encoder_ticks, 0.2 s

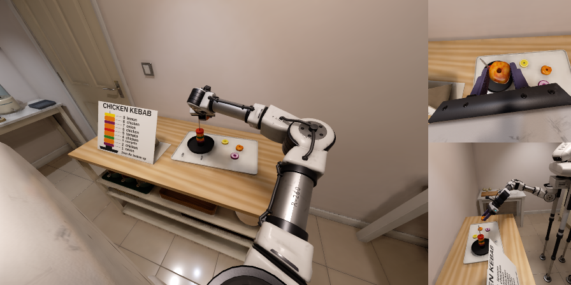R joints 8 108 -89 93 64 -68 -111, 796 415 255, 67 32 -67, 43 -90 0, 44. Torso joints 624. Base. Camera 244 43 607, 67 39 -63, 50 -86 0
2137,3276,1033,3106,2780,1273,780,44,624,0,0,2048

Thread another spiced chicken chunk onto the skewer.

2114,3280,1036,3084,2784,1266,776,41,624,0,0,2048
